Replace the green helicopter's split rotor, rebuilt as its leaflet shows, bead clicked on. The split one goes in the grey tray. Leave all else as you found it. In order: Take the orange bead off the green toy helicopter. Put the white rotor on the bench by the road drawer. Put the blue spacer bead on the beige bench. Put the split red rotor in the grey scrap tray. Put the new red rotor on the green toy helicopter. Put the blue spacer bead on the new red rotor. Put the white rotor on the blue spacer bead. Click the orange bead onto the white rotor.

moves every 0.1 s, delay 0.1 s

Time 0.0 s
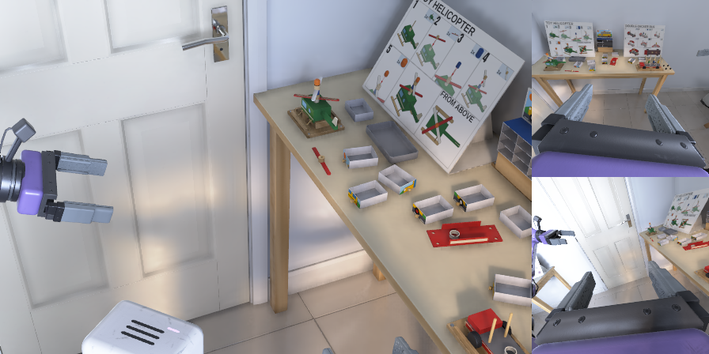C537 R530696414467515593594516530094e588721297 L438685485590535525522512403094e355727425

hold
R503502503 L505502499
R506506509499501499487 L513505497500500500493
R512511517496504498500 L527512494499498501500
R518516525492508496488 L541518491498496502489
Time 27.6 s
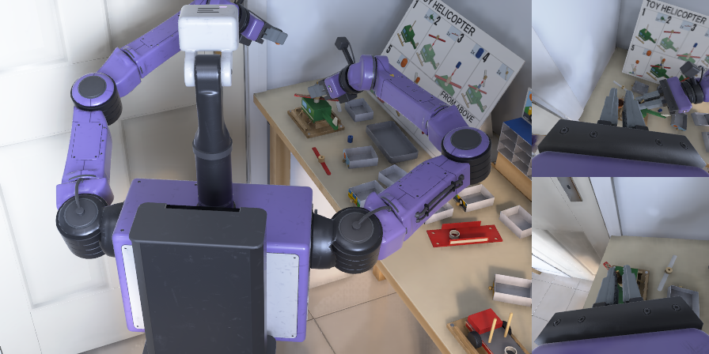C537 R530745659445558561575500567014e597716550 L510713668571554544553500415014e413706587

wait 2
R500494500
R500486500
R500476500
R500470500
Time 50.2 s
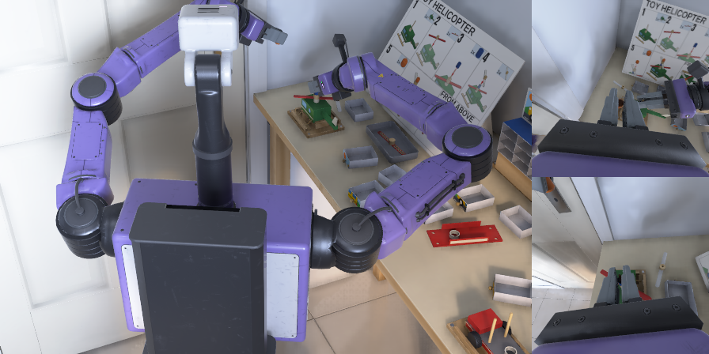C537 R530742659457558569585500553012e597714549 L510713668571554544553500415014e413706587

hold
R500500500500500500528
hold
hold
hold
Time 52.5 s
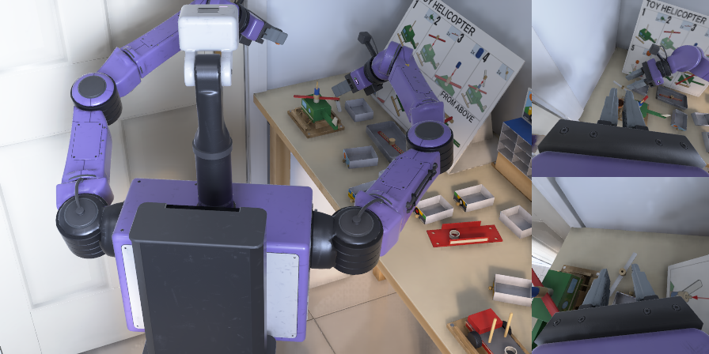C537 R550756679450567555574501567040e582723565 L510713668571554544553500415014e413706587

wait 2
R499502501
R498504503500500500494
R494512507
R490517511
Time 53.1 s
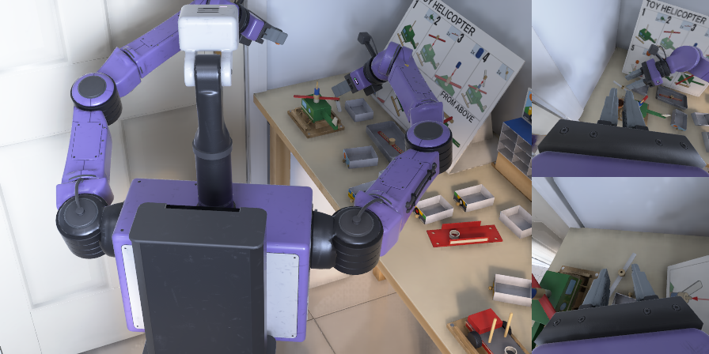C537 R550757680450567555574500567034e582723566 L510713667571554544553500415014e413706587

R489518511
R492513509501500500500
R496507505
R498503503
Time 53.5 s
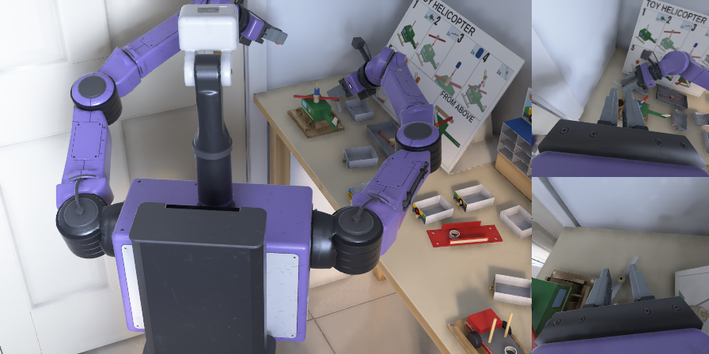C537 R546762684450567555574500567034e577726569 L510713668571554544553500415014e413706587

hold
hold
hold
hold
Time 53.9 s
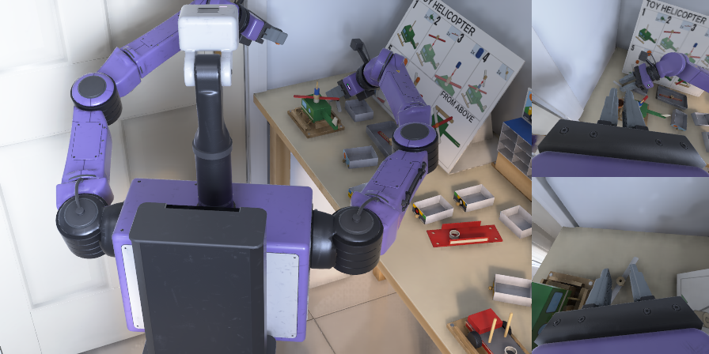C537 R546763684450567555574500567034e576727570 L510713668571554544553500415014e413706587

R500500499500500500466
hold
hold
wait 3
R499491500
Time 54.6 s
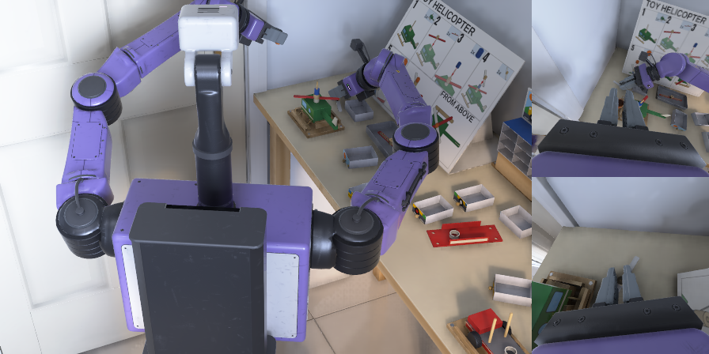C537 R546763684450567555574500567014e577727570 L510713668571554544553500415014e413706587

R499482498500501500500
R496465494500503500500
R493453488500506500500
R488445480500509500500
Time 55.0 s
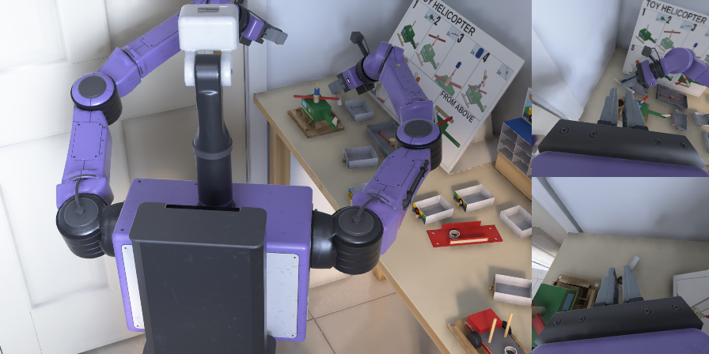C537 R545756683451567557576500565014e578724569 L510713668571554544553500415014e413706587

R484445473500512500500
R480450466500513500500
R477458461499513500500
R475471458499510500500
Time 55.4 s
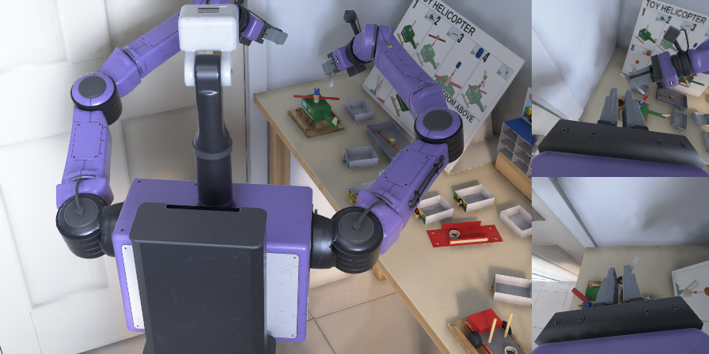C537 R539737674460566563584499554014e585712561 L510713668571554544553500415014e413706587

R475484459499508500500
R481497469
R487504481
R494506491
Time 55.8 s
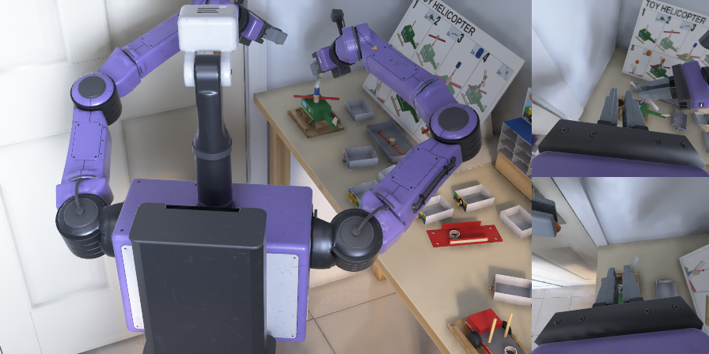C537 R532731661466567566589500546014e590704551 L510713667571554544553500415014e413706587

R497505496
hold
hold
R500500500
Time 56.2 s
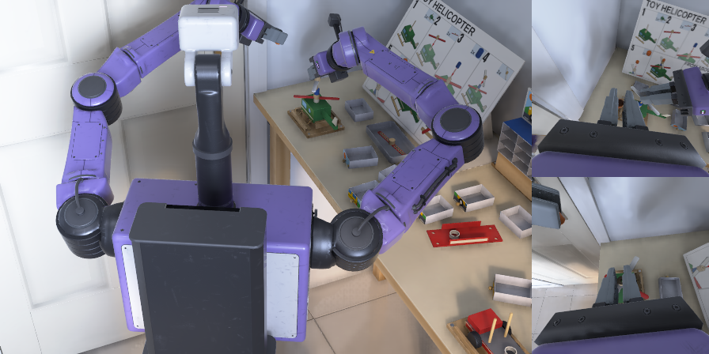C537 R530733659466567566589500546014e591704550 L510713667571554544553500415014e413706587

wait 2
R500500500
hold
R500502501
R500504501
R500506500
R500507500
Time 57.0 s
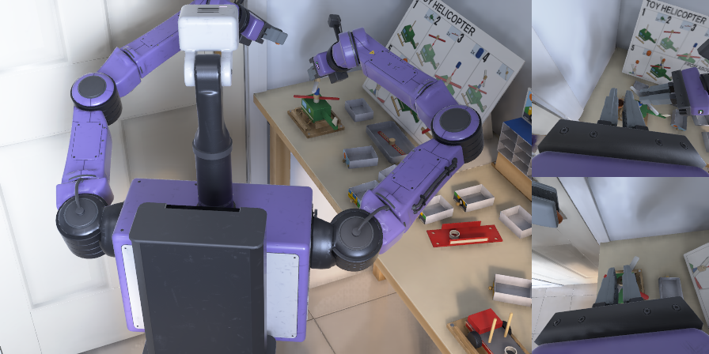C537 R530734660466567566589500546014e591705551 L510713668571554544553500415014e413706587

R500507499
R500507500
R500507500
R500507500
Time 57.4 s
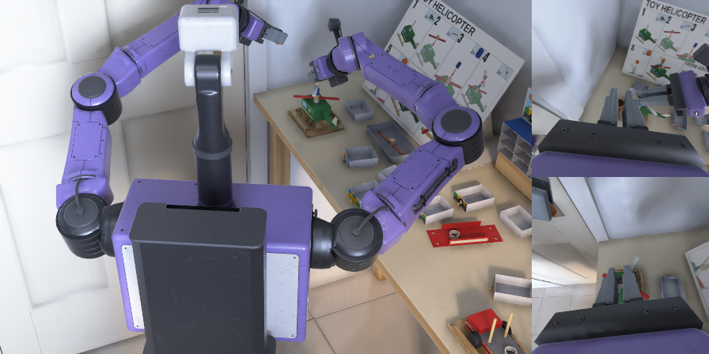C537 R531736659466567566589500546014e591705551 L510713668571554544553500415014e413706587

R500507499
R500506499
R500504500
hold
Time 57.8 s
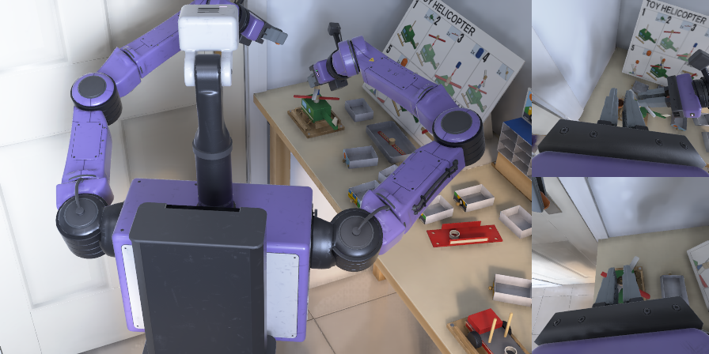C537 R531739659466567566589500546014e592706551 L510713668571554544553500415014e413706587

hold
hold
R499499500500500500526
hold
hold
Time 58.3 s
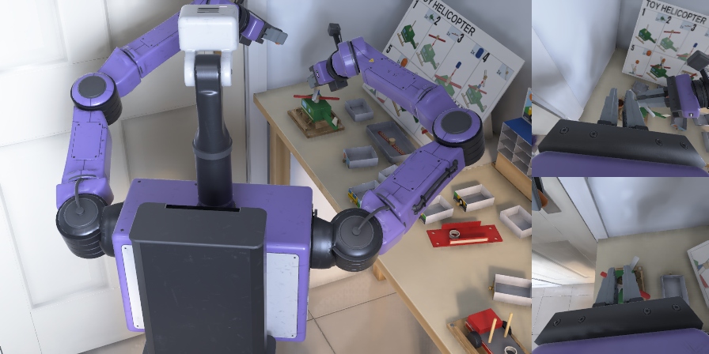C537 R531739659466567566589500546018e592706551 L510713668571554544553500415014e413706587

hold
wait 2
R503496496 L505503498
R507491494 L511508496500501500500
R518484492 L522517491500505500500
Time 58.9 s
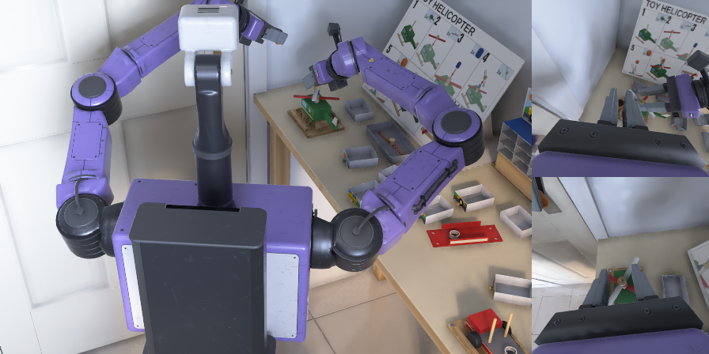C537 R531739659466567566589500546040e592706551 L510713667571554544553500415014e413706587

R529481494 L532524487500509500500
R540481501 L540530483500514500500
R546484509 L543532483500516500500
R545490514 L540532484500515500500
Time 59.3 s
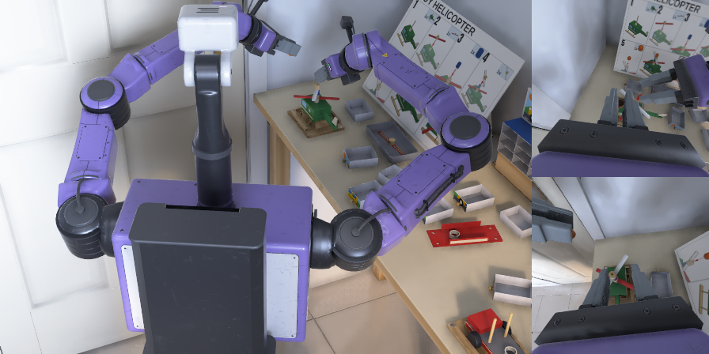C537 R539733657466567566589500546040e595706546 L520720663575554537545500411014e418710588

R538494515 L533529486500512500500
R526498513 L522522490
R515500510 L513514494
R507501506 L505508498500501500500
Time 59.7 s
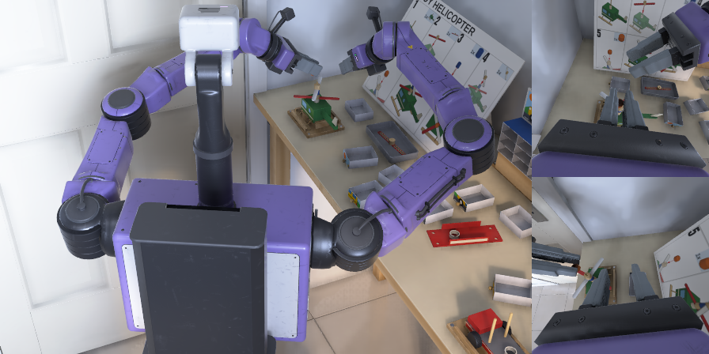C537 R553730662466567566589500546040e596708547 L533731658580555525530500405014e427717589

L502504499
hold
hold
hold
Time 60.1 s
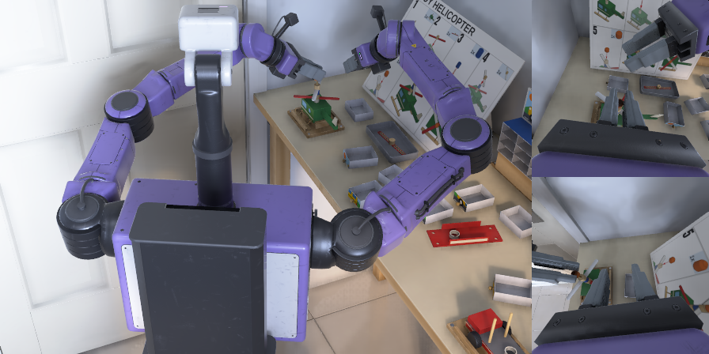C537 R555730664466567566589500546040e595708548 L534733658580555525529500404014e428718589

hold
L500501500
L500502499
L500504499
L500505500
L500506500
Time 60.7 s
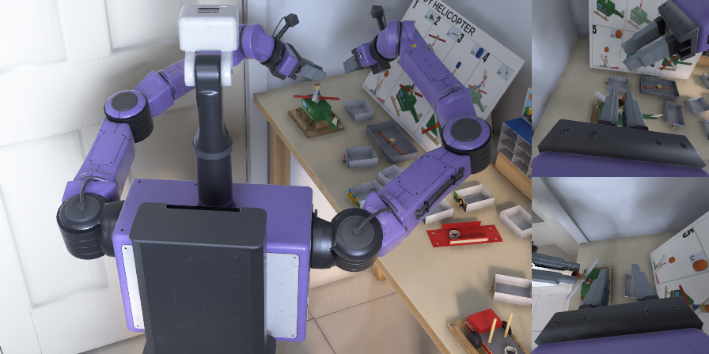C537 R555730664466567566589500546040e595708547 L534734657580555525529500404014e428719589

L500505500
L500503500
hold
hold
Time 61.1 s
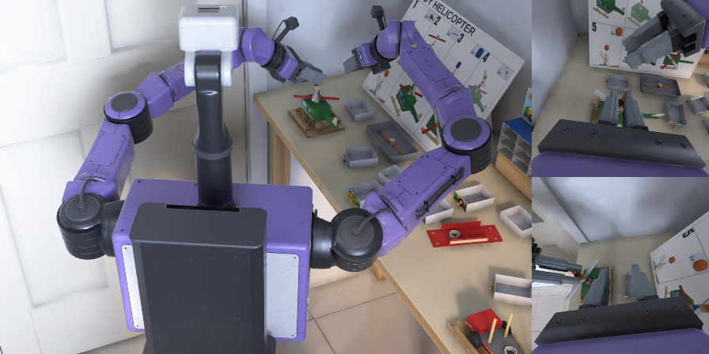C537 R555730664466567566589500546040e595708547 L534735658580555525529500404014e428719590

hold
L500501500
L500504500
L500505500
L499506500
L500507500
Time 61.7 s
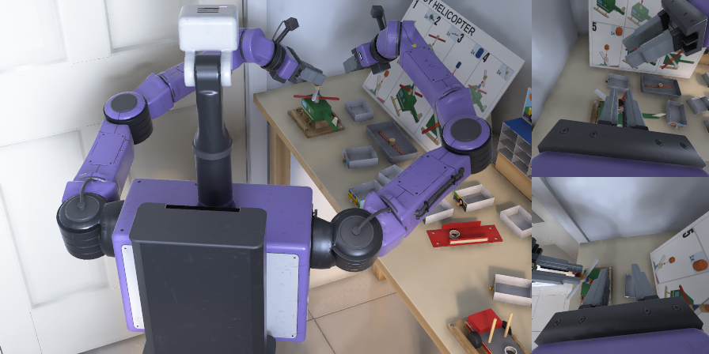C537 R555730663466567566589500546040e595708547 L534736658580554525529500404014e428720590

L500508500
L500509500
L500509500
L500509500
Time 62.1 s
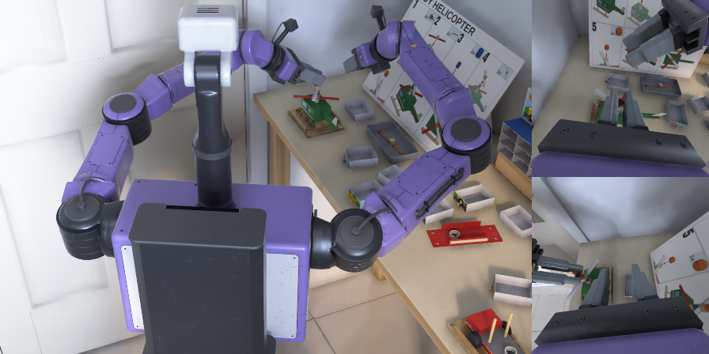C537 R555730663466567566589500546040e595708547 L534736657581554525529500404014e427720590

L500510501
hold
L500510501
L500510501
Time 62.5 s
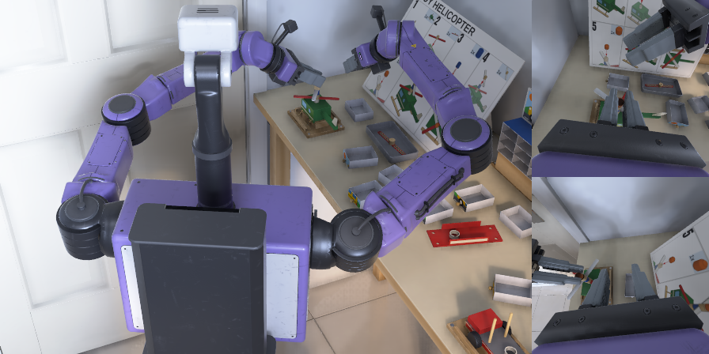C537 R555730663466567566589500546040e595708547 L534737657581553525529500404014e427721590

hold
L501511500
hold
L500501501500500500500
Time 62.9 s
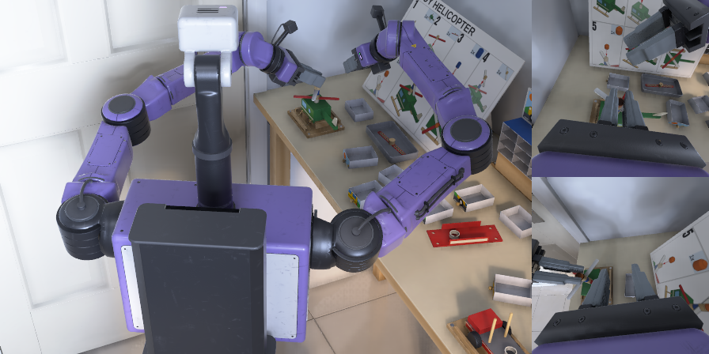C537 R555730663466567566589500546040e595708547 L534737657581553525530500404014e426721590

L500501501499500501500
hold
hold
hold
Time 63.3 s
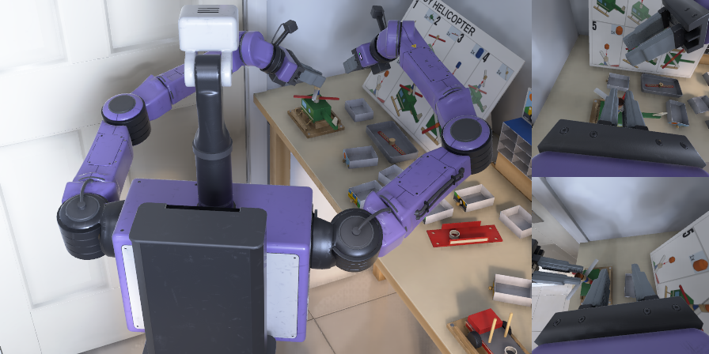C537 R555730664466567566589500546040e595708547 L534737657581554525530500404014e426721590

hold
L500499500500500501500
L500497500
hold
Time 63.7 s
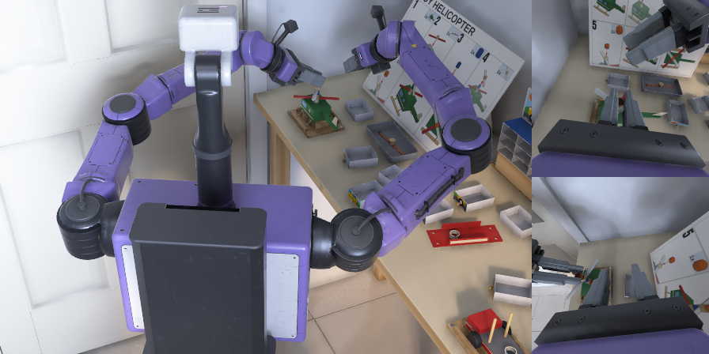C537 R555730664466567566589500546040e595708547 L534737657580554525530500404014e427721590

hold
hold
L500499500
hold
hold
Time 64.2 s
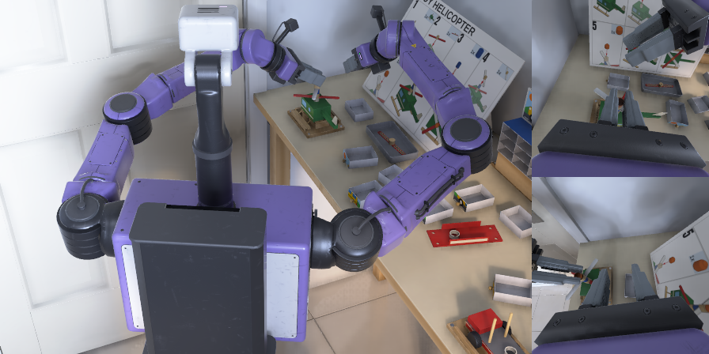C537 R555730664466567566589500546040e595708547 L534736658580555525530500404014e427720590

L500501500
L500502500
hold
hold
hold
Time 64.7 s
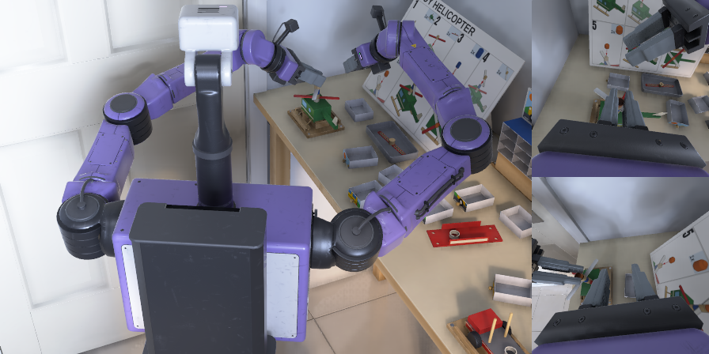C537 R555730664466567566589500546040e595708547 L534737658580555525530500404014e427720590

L500500500500500500526
hold
hold
hold
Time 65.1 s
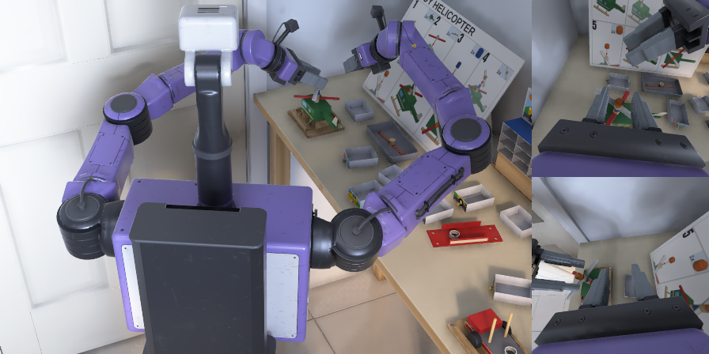C537 R555730664466567566589500546040e595708547 L534737658580555525530500404040e427720590

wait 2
L492496497
L483490494
L467481490
L456475486
L449472484
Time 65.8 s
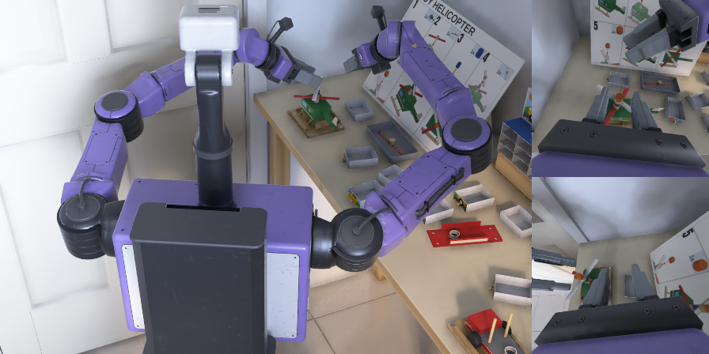C537 R555730664466567566589500546040e595708547 L529734656580555525530500405040e421719590

L451474484
L462480487
L475487491
L487493495
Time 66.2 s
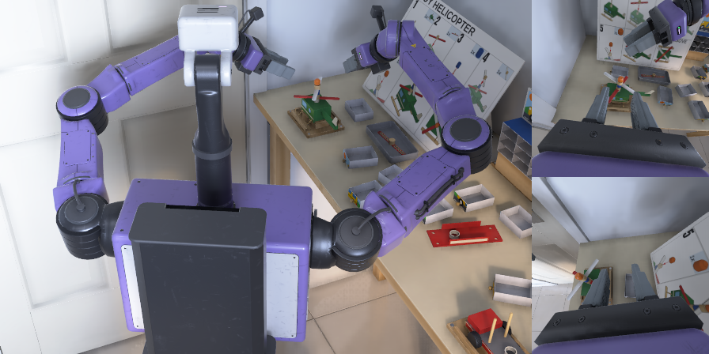C537 R555730664466567566589500546040e595708547 L512725651580554526530501405040e403715588

L494497498
hold
hold
hold
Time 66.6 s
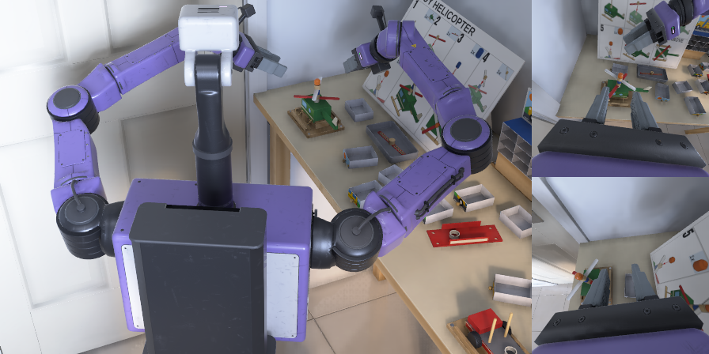C537 R555730664466567566589500546040e595708547 L509723650580555525530500404040e400714587

hold
hold
hold
hold
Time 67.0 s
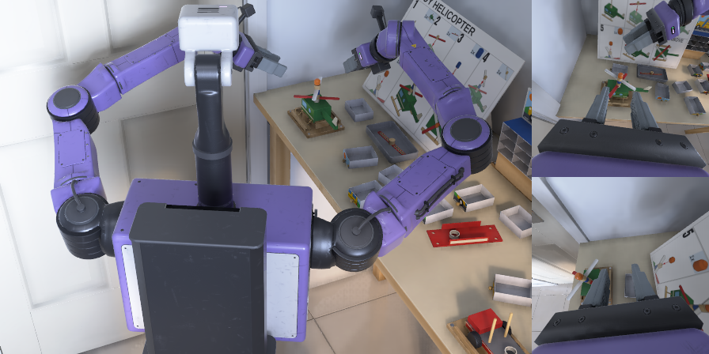C537 R555730664466567566589500546040e595708547 L509723650580555525530500404040e400714587

hold
hold
